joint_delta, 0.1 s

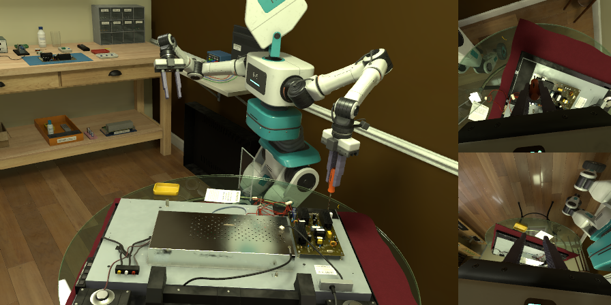R joints 71 40 -40 94 -80 101 143, 480 -132 308, 0 57 -82, -100 -1 0, 46. L joints 47 144 -73 111 -61 70 156, 107 609 221, -1 0 -100, -15 99 0, 23. Torso joints 305. Base. Camera 923 1664 888, -34 -84 -42, -94 35 6

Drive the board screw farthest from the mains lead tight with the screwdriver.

L500497494502496492502478 B500500500
